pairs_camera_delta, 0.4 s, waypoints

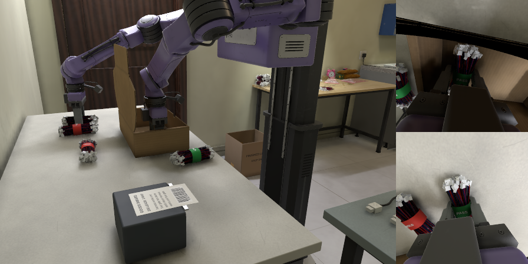R -473 -43 1210, -1 94 33, -18 -33 93, 39. L -134 31 990, -1 94 33, -38 -31 87, 49. Base. Camera 379, 0 -94 -33

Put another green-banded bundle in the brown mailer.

R: position x=+0 y=-1 z=+0 rotation rx=+0.0 ry=+0.0 rz=+0.1 grip=-8 | L: position x=+0 y=-23 z=-8 | base forward=+0 left=+0 turn_left=+0.0
